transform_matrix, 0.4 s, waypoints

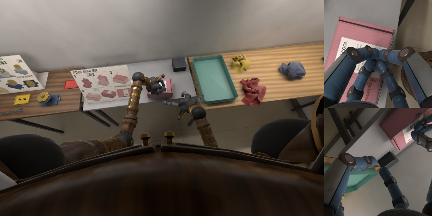R 499 -189 175, 69 10 -72, 71 10 69, 16, tips 0 -18 178, 146 0 158, 0 17 179, -146 0 157. L 624 -43 114, 14 -57 -81, -55 -73 42, 8, tips 0 15 179, 13 5 178, 6 -12 177, -10 -6 177. Base. Camera 90 -5 1043, 37 -2 -93, -6 -100 0
right matrix: -0.145 0.713 0.686 0.499 0.989 0.101 0.104 -0.189 0.005 0.694 -0.720 0.175; gripper: 0.016; thumb: 0.000 -0.018 0.178; index: 0.146 0.000 0.158; middle: 0.000 0.017 0.179; ring: -0.146 0.000 0.157
left matrix: 0.826 -0.546 0.142 0.624 -0.382 -0.726 -0.571 -0.043 0.415 0.418 -0.808 0.114; gripper: 0.008; thumb: 0.000 0.015 0.179; index: 0.013 0.005 0.178; middle: 0.006 -0.012 0.177; ring: -0.010 -0.006 0.177
base: 0.000 0.000 0.000

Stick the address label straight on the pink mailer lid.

right matrix: -0.145 0.713 0.686 0.499 0.989 0.101 0.104 -0.189 0.005 0.694 -0.720 0.174; gripper: 0.047; thumb: 0.000 -0.036 0.179; middle: 0.000 0.036 0.179
left matrix: 0.826 -0.531 0.189 0.612 -0.356 -0.751 -0.556 -0.022 0.438 0.392 -0.809 0.129; gripper: 0.062; thumb: 0.000 0.047 0.180; index: 0.047 0.007 0.180; middle: 0.005 -0.046 0.180; ring: -0.047 -0.010 0.180
